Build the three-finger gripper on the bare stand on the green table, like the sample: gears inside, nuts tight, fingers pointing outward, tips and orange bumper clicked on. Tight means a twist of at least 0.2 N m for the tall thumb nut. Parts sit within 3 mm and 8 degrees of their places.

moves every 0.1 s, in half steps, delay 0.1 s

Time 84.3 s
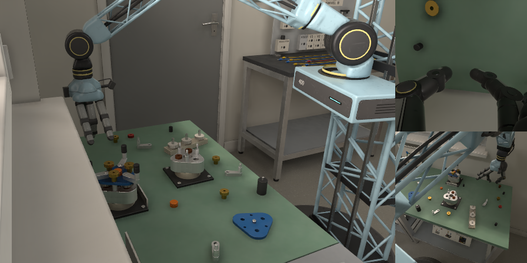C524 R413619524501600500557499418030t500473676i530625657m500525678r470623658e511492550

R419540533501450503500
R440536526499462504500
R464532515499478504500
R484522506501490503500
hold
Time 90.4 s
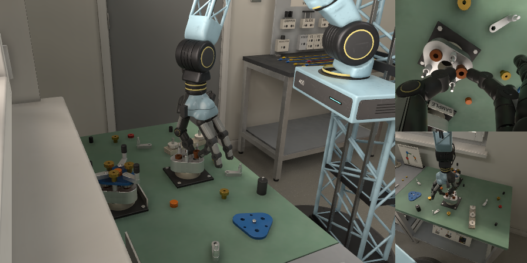C524 R504618487502600499583498444015t500480675i530595676m500518677r470595676e543450532

hold
R498500499
R498504499
R498508499
R500512500
R500512500
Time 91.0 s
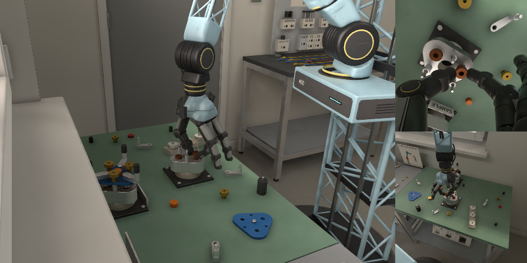C524 R503619487502600499583498444015t500480675i530595676m500518677r470595676e543451532

hold
hold
hold
R502500501t500509497m500486495
Rt500501500m500499500
Rt500499500m500501500
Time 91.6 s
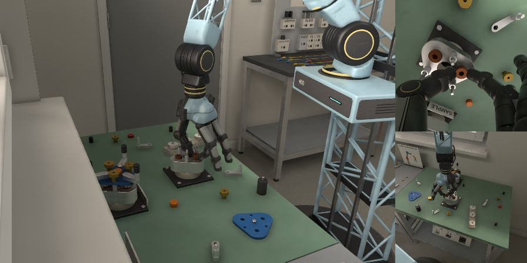C524 R503620487502600499583498444016t500480675i530595676m500519677r470595676e542452531

R500500500
Rt500499499m500500499
Rm500501500
Rt500496500m500504500
Rt500496500
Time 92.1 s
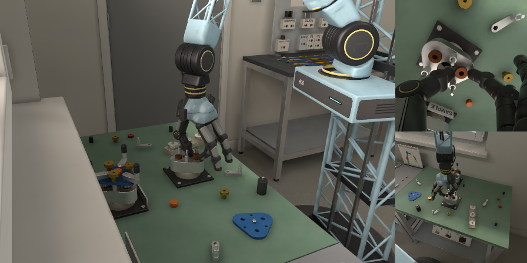C524 R503620487502600499583497444020t500477675i530595676m500521678r470595676e542452531

Rm500504500
Rt500499500m500501500
hold
Ri500508496r500509496
Ri500511494r500511494
Rt500499500i500518489r500518489
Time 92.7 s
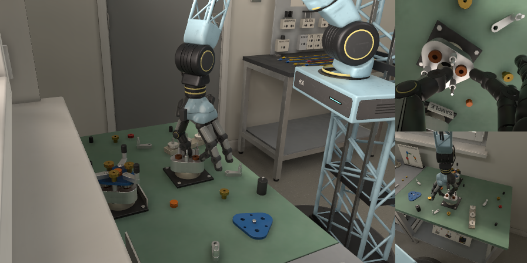C524 R503620487502600499583498444027t500474675i530599674m500524678r470599674e542452531

Ri500518488r500516490
R500492500i500516489r500516489
R503478499i500511492m500501500
R509462497499504502500i500506495r500507494
R519452493499506502500i500503497
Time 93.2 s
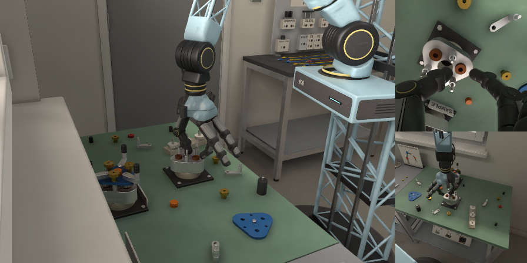C524 R504617487502600499582498443028t500473676i530622659m500525678r470621660e543451532

R535456487500510500500i500502498r500503497
R555476478501516498500
R573498471502522501500
R587510466502526501500
R592516465502528501500
